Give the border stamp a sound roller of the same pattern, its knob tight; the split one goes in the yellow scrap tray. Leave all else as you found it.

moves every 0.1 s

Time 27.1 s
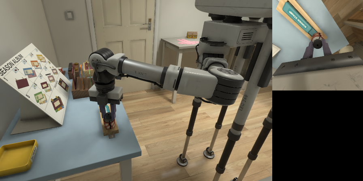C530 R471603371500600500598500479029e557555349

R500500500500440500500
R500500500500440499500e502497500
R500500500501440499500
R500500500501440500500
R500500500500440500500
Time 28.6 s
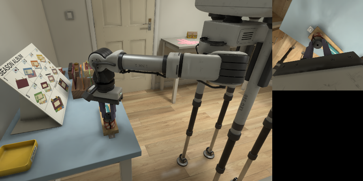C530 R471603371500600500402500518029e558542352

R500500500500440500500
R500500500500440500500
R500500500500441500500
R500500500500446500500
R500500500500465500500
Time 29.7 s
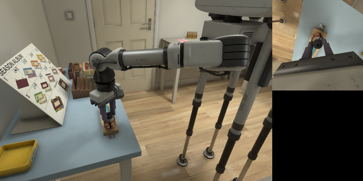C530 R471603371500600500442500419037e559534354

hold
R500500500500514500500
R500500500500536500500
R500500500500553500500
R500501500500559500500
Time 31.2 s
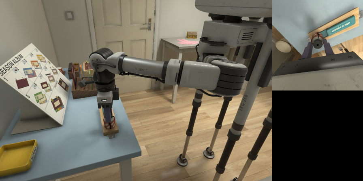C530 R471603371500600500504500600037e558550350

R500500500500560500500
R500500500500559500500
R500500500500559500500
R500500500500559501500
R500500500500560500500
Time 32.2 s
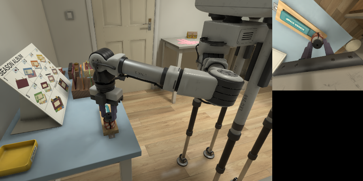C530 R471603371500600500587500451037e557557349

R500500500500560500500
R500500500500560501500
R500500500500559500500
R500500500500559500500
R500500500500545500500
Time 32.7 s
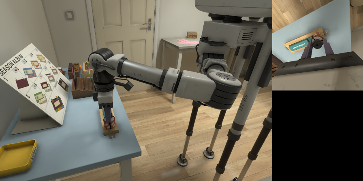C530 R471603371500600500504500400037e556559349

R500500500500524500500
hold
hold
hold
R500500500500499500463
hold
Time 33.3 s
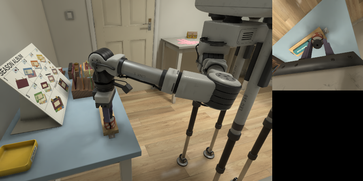C530 R471603371501600500493500400036e556559349

hold
hold
R500500500500495500500
R500500500500475500500
R500500500500455500500
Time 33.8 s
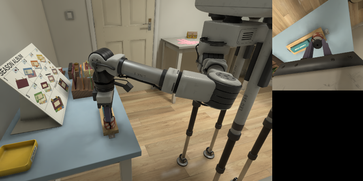C530 R471603371500600500514500401029e556559349

R500500500500443500500e500499500
R500500500500441500500
R500500500500440500500
R500500500500440500500
R500500500500441499500
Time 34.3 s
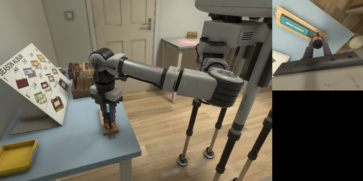C530 R471603371500600500592500460029e557557349

R500500500500441499500
R500500500500440499500
R500500500500440500500
R500500500500440500500
R500500500500441500500e502496500
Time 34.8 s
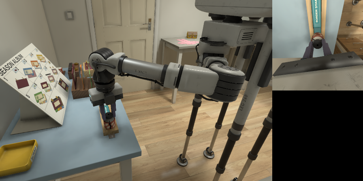C530 R471603371500600500582500557029e558553349

R500500500500441500500
R500500500500440500500
R500500500501440499500
R500500500501440500500
R500500500500440500500
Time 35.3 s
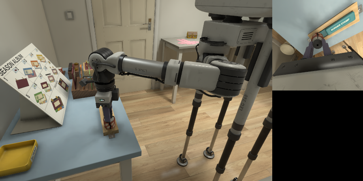C530 R471603371500600500494500600029e558550350

R500500501500440500500
R500500501500441499500
R500500500500441499500
R500500500500440500500
R500500500500440500500e502492502
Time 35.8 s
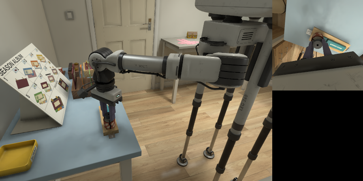C530 R471603371500600499412500547029e558544351

R500500500500440500500
R500500500501441500500
R500500500500441500500
R500500500500440500500
R500500500500440500500
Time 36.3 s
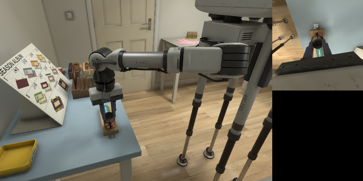C530 R471602371500600500414500449029e559538353

R500499500500445500500
R500496500500466500500
R500493500500486500500
R500494500
hold
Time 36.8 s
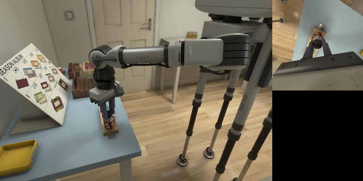C530 R471600371500600500442500419029e559534355

hold
R500500500500501500500
R498495500500506500500
R494491501500512500500
R483492502500521500500
R471496503500529500500
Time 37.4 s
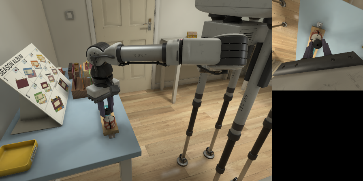C530 R468598371500600500430500429029e557534355

R461500504500536500500
R457503504500540500500
R462511503500542501500
R471521503500542501500
R483531501500540501500
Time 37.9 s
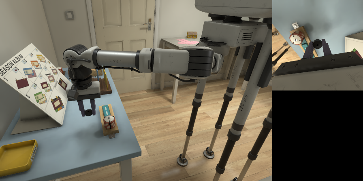C530 R450602373501600500401501488029e539544361

R492536501500538501500
R498535500500531501500
R500528500500522501500
R500519500500512500500
R500512500
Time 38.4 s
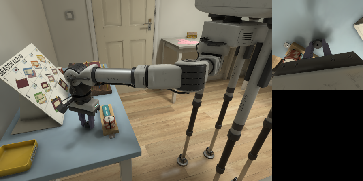C530 R448617373500600500406500534029e537553360

R500506500
hold
hold
R500501500500500500533
hold
hold
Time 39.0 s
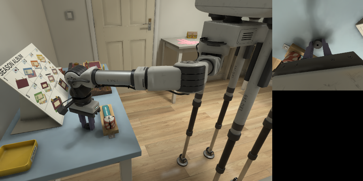C530 R448618373500600500406500535031e537553360

hold
hold
hold
R500495500
R500488500
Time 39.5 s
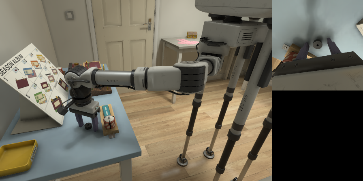C530 R448618373500600500406500535062e537553360

R501478499498502503500
R502472499494505507500
R503469498491508511500e522481491
R504470497488510513500
R506474497487512514500
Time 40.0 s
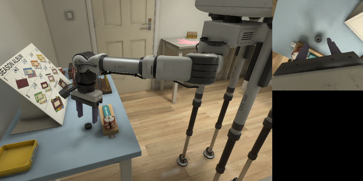C530 R449605372487599490411493544062e544545357

R509478497486512514500
R513483497486511513500
R516488497485511513500e534495488
R519492498485511512500e534504486
R522496497484510512500e535503488
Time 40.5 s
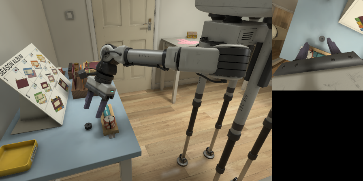C530 R456597371462588471424488564062e560540352

R524499497483509512500
R525503498483509511500e533499493
R522504498483509510500e527512491
R519506498485508509500e522520491
R514507498488506507500
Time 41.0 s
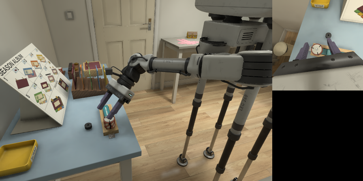C530 R466597370443570456436495576062e576543348

R510505499491503505500
R505503500494502503500
hold
hold
hold
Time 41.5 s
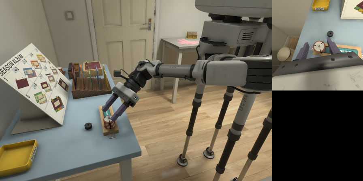C530 R470599370437561452440500580062e578545347

R500504500
R500510500
R500516500
R499519500
R499516500
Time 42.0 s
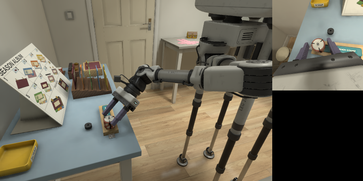C530 R470605370437561452440500580062e577548346

R500512500
hold
hold
hold
R500501500500500500460
R500501500500500500460
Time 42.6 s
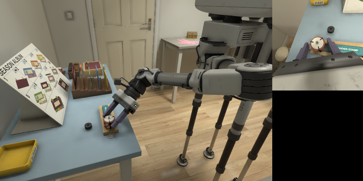C530 R470608370437561452440500580062e577550346

R500500500500500500460
hold
R500500500500500500460
R500500500500500500490
R500499500500500500490
R500493500500500500490
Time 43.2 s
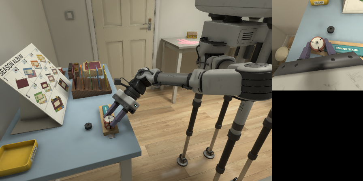C530 R470607370437561452440500580045e577550346

R500484500e502487503
R500476500
R499472500
R495472497
R487474494500501500500
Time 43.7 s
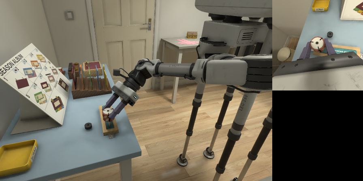C530 R469598370437561452440500580045e578544347

R472485487500503500500
R458497481500504500500e480502502
R451505476500505500500e475508502
R449506476500505500500e473510502
R449506476500505500500e471513503
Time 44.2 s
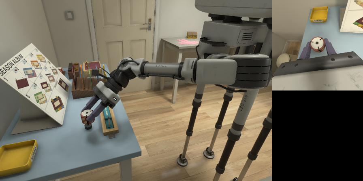C530 R452594362434561456444500583045e569545348

R448506476500505501500e468513505
R448506476500506501500e469513506
R448506475500506501500e467513508
R448505475500505501500
R448507476500505500500
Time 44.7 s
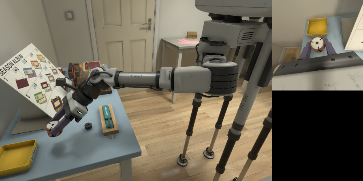C530 R424597348430561463453500588045e553551352

R449508476500505500500
R450510477500505501500
R455513479499505501500
R462515482499504501500
R473513487499503500500
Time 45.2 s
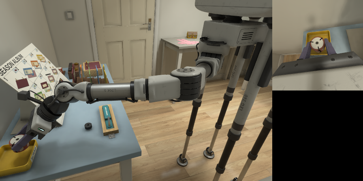C530 R403601337428561468460500591045e534560361

R483509492
R492505496500501500500
hold
hold
hold
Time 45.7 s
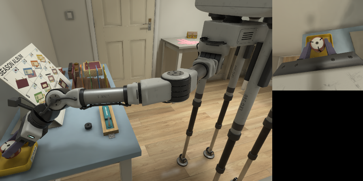C530 R397604334427561470462500592045e529564364

hold
R500502500
R500504500
R499506500
R500506500
R500506500
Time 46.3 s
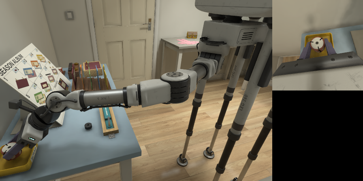C530 R397607334427561470462500592045e529565364

R500506500
R500506500
R500506500
R500506500
R500506500
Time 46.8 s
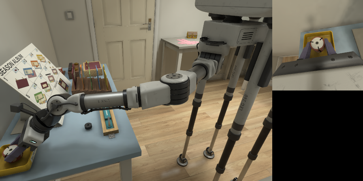C530 R397610334427561470462500592045e529566364

R500507501
R500506500
R500506500
R500505500
R500500500
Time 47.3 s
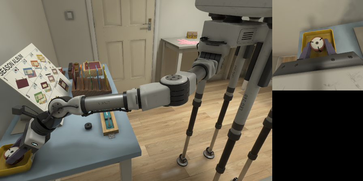C530 R397612334427561469462500592045e528567364

hold
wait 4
R500500500500500500517
hold
hold
hold
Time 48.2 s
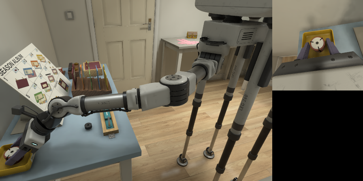C530 R397612334427561470462500592056e528567364

hold
hold
R500499500
R501492500
R502483501
R510473505500501500500
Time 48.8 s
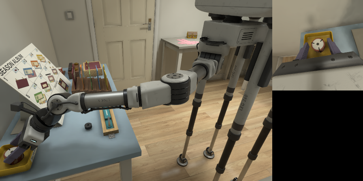C530 R397608335427561470462500592062e529566364

R520467509
R532464514500502499500
R540465519501503498500
R545467522501503498500
R545467523501503498500
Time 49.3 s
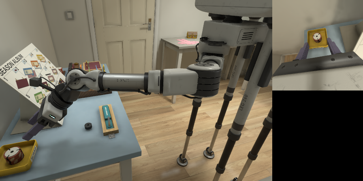C530 R412592342427562472465500594062e545553355

R543467527501504498500
R540468532501504498500
R534471539501504497500
R528472545501504497500e518471503
R520475551501504497500e507481504
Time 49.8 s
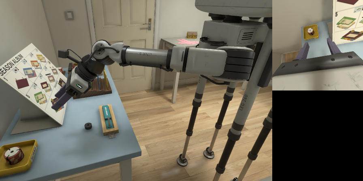C530 R432575361427565478471500596062e561540352

R515478555501503498500e498493503
R508482558501503498500e488495506
R504484558500503498500e481496508
R501485556500503498500e476501509
R501487551500503499500
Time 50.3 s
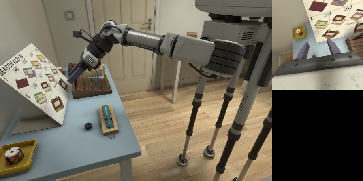C530 R434567389428567482476500597062e555537355

R500490539501503499500
R500492528
R500496514
R500499506
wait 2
B500499500
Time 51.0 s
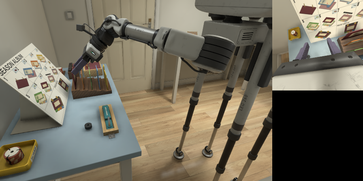C530 R434564399428568484478500597062e550535358

B501496500
B502491500
B504485500
B505479500
B507473500
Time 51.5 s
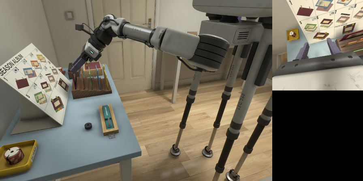C530 R432564404428568484478500598062e547535362

B508469500
B509465500
B510462500
B510459501
B511456501
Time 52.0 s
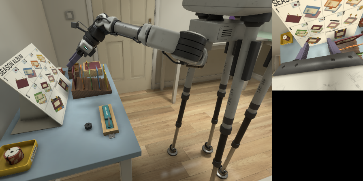C530 R422564419428568484478500597062e537535378

B511454500
B512453500
B512454500
B512454501
B511455500
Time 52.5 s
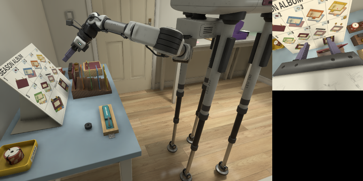C530 R409564439428568484478500597062e525535398

B510457500
B510460500
B509463501
B509466500
B507470500
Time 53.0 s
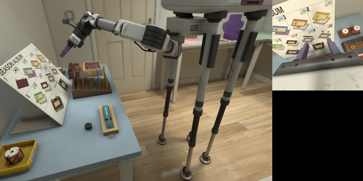C530 R399564454428568484477500597062e514535415

B506475500
B505480500
B504486500
B502491500
hold
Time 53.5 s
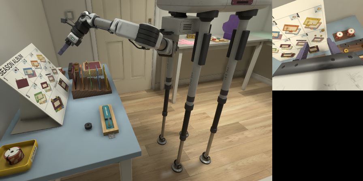C530 R393564464428568484477500597062e509535423

hold
hold
hold
hold
R496501506500500499500e491508501
